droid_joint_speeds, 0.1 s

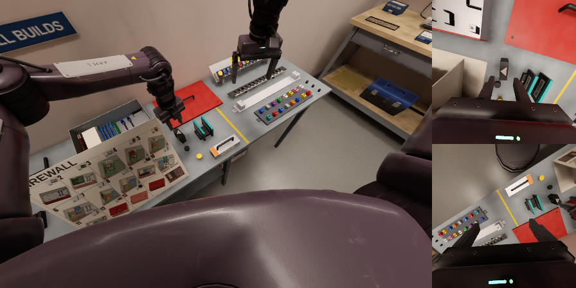R joints 135 27 -132 89 -74 39 142, 536 -202 340, 0 0 -100, 0 100 0, 110. L joints 96 19 -112 77 -72 10 4, 548 101 129, 0 1 -100, 58 -81 -1, 41. Torso joints 813. Base. Camera 123 -12 666, 48 -8 -87, -17 -99 0

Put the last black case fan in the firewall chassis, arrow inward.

[0.00, 0.00, 0.00, -0.01, 0.00, 0.00, 0.00, 0.00, -0.08, -0.02, -0.03, -0.07, 0.07, -0.04, -0.03, 0.63, -0.001, 0.000, 0.000, 0.00]
